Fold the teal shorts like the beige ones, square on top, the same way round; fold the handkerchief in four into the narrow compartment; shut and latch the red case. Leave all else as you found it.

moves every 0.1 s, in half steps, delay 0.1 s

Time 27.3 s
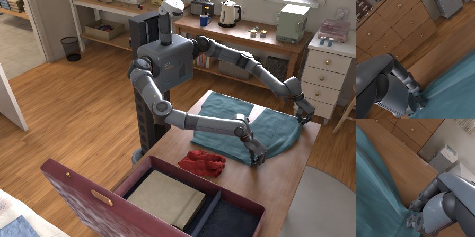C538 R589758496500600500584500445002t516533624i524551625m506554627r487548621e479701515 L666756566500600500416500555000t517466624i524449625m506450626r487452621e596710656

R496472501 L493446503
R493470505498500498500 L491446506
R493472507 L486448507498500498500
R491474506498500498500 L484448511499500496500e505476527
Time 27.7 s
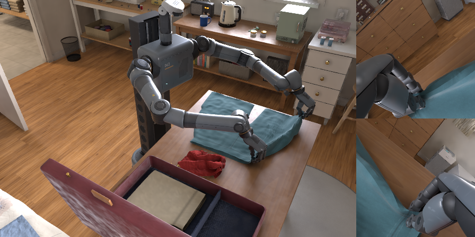C538 R588752497501600499584499445002t516534624i524551625m506554627r487548621e477698514 L664745567501600499416501555000t517466624i524449625m506450626r487452621e597706659

R487474505497500495500 L481452514499500496500
R484476507497500495500 L477452514497500495500
R484478509497500495500 L474454515496500497500
R486478509497500495500 L474456517497500495500
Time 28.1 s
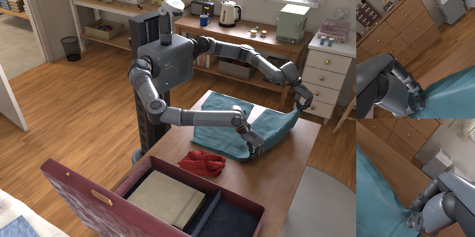C538 R585747498504600497583495445002t516534624i524551625m506554627r487548621e472697511 L659735570504600497417505555000t517466624i524449625m506450626r487452621e597702666

R484478509497500495500 L472458519497500495500
R481480513497500495500 L467462522497500495500
R479482512497500495500 L465462521497500495500
R479482512497500495500 L465464521497500495500
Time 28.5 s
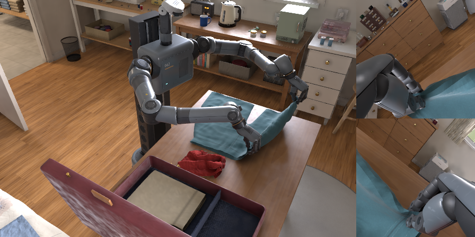C538 R581742501508599495583490445002t516534624i524551625m506554627r487548621e467695509 L652726575509599495417510555000t517466624i524449625m506450626r487452621e596698675

R479482514497500495500 L465468523497500495500
R479484514497500495500 L464470525496500497500
R479486514497500495500 L462472525496500497500
R477486514496500497500 L460472525497500495500e486464538
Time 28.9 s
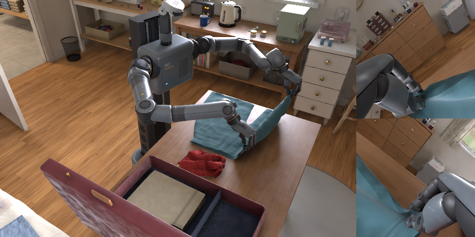C538 R577739503512599492583486446002t516534624i524551625m506554627r487548621e463694508 L645720579511599492417514554000t517466624i524449625m506450626r487452621e594695681

R479488512496500497500 L462476525499500496500
R482492511 L469482520498500498500
R488496508500500498500 L479490512
L491496504500500500500
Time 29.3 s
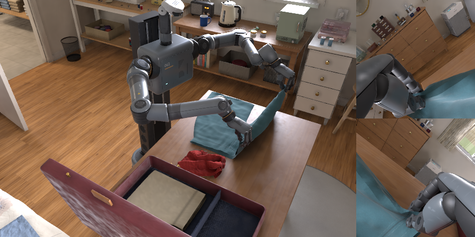C538 R573737506514599491582483446002t516534624i524551625m506554627r487548621e457693507 L637716584514599490418517554000t517466624i524449625m506450626r487452621e590688690

R500498500
hold
hold
L500498502
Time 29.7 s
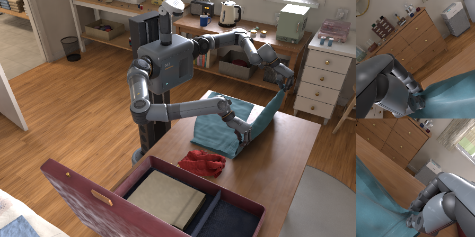C538 R573737506514599491582483446002t516534624i524551625m506554627r487548621e457693507 L637716584514599491418517554000t517466624i524449625m506450626r487452621e590687690

hold
hold
hold
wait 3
R491500506497498495500 L498498502498500498500
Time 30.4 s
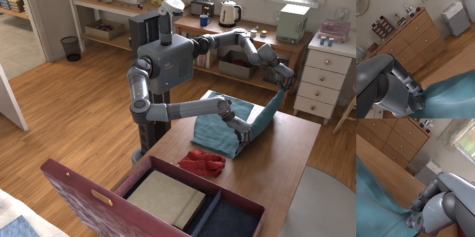C538 R573737506514599491582483446002t516534624i524551625m506554627r487548621e457693507 L637715584514599491418517554000t517466624i524449625m506450626r487452621e590687691

R479498512493498493500 L493496503
R467496520492496488500 L486494507498500498500
R460496525491494484500 L484494509499500496500
R458496528489494484500 L484494509499500496500
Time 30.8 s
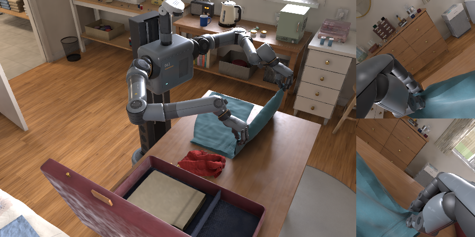C538 R569736509522597487582475449002t516534624i524551625m506554627r487548621e448693506 L636715585516598489418519554000t517466624i524449625m506450626r487452621e589686693

R458496528489494484500 L482494507497500495500
R458498528491494484500e444508505 L484492507
R460498527491494484500 L484494507498500498500
R467498522492496488500 L487494505498500498500
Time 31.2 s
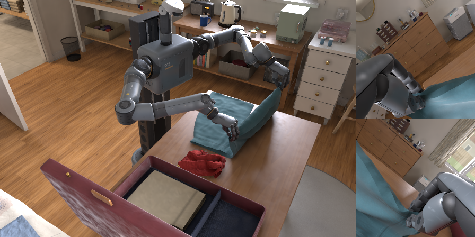C538 R560735515534592481580461455002t516534624i524551625m506554627r487548621e436694507 L632713587519597488419522554000t517465624i524449625m506450626r487452621e587683696

R476498516494498491500 L491496504498500498500
R488500508 L497498504
hold
hold
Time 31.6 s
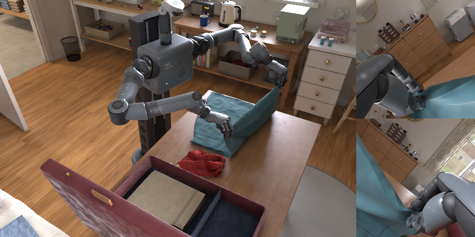C538 R556735518540589478578454458002t516534624i524551625m506554627r487548621e433694508 L631713588520597487419524553000t517466624i524449625m506450626r487452621e586683697

hold
hold
R502498502500498500500 L499500504500498500500 B500500499
L501500504 B499500497
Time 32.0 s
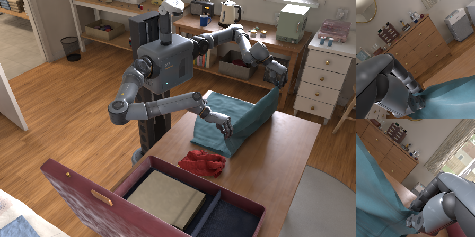C538 R556735518540589478578455458002t516534624i524551625m506554627r487548621e433694508 L631713588520597487419524553000t517466624i524449625m506450626r487452621e586683697

R504500501 L504500503 B499500495
R504500499 L504498503 B499500493
R508500500500498500500 L503498505 B498500491
R512500502 L506500509500498500500 B498500490
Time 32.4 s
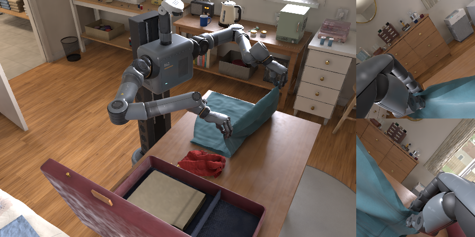C538 R555735517540589478578455457002t516534624i524551625m506554627r487548621e431694509 L630713586520597487419524554000t517466624i524449625m506450626r487452621e586683696

R513498507500498500500 L507500514500496498500 B498500489
R517498507500496500500 L509498518500496498500 B497500487
R521500506500494500500 L510500520500496500500 B496500486
R521498508 L510500522500494500500 B497500485
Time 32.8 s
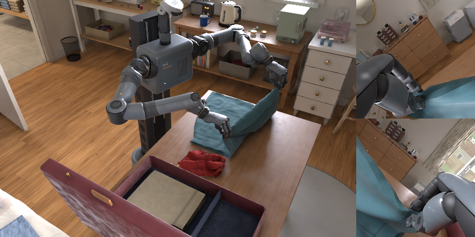C538 R554735517539589478578455456002t516534624i524551625m506554627r487548621e430695510 L630713585520597487420524555000t517465624i524449625m506450626r487452621e586684695

R524498511500494500500 L513498525500494500500 B497500484
R529500510500494500500 L515500526500494500500 B496500482
R531500510500494498500 L515500527500492500500 B495500481
R530500514500492498500 L514498531500492500500 B496500480
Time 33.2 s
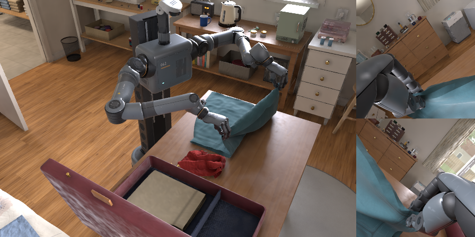C538 R553735516539589478577455455002t516534624i524551625m506554627r487548621e428697514 L629713583520597486420524555000t517466624i524449625m506450626r487452621e586688693

R532498515498492500500 L517498536500492500500 B496500479
R536498513500492500500 L519500537500492500500 B495500478
R538500514500492500500 L519500538502492500500 B495500478
R538500516500492500500 L518500540502492498500 B495500477
